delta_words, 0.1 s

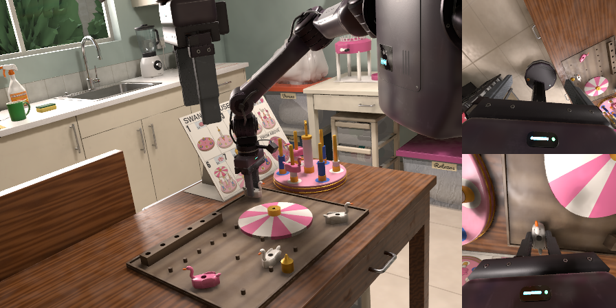R 0 548 1296, 1 100 0, -50 1 -87, 27. L -52 108 542, 0 100 0, -26 0 96, 110. Base. Camera 586, -4 31 95, 99 13 0

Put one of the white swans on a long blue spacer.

R right 2 up 30 away 3 cw 1 close 27 L right 0 tipaway 0 B500500500
